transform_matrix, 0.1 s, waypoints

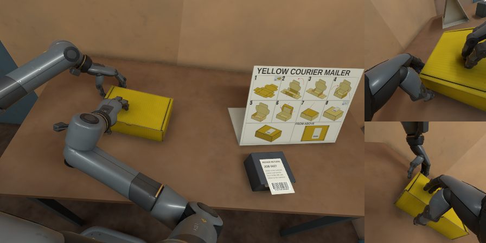R 492 66 74, 29 3 -96, 95 8 29, 81, tips 16 -2 124, 28 94 125, 6 97 125, -17 94 121. L 629 134 49, -15 -25 -96, -75 66 -5, 58, tips 17 -9 123, 27 -84 125, 6 -84 125, -16 -85 121. Base. Camera 124 -216 654, 60 7 -80, 25 -96 11
right matrix: -0.083 0.954 0.286 0.492 0.996 0.077 0.033 0.066 0.010 0.288 -0.958 0.074; gripper: 0.081; thumb: 0.016 -0.002 0.124; index: 0.028 0.094 0.125; middle: 0.006 0.097 0.125; ring: -0.017 0.094 0.121
left matrix: -0.647 -0.746 -0.155 0.629 -0.706 0.664 -0.247 0.134 0.287 -0.051 -0.957 0.049; gripper: 0.058; thumb: 0.017 -0.009 0.123; index: 0.027 -0.084 0.125; middle: 0.006 -0.084 0.125; ring: -0.016 -0.085 0.121
base: 0.000 0.000 0.000

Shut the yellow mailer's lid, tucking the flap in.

right matrix: -0.083 0.954 0.288 0.492 0.996 0.076 0.034 0.066 0.011 0.290 -0.957 0.071; gripper: 0.078; middle: 0.006 0.092 0.125; ring: -0.017 0.095 0.121
left matrix: -0.648 -0.746 -0.155 0.630 -0.706 0.664 -0.247 0.134 0.287 -0.050 -0.956 0.049; gripper: 0.057; thumb: 0.017 -0.008 0.123
base: 0.000 0.000 0.001
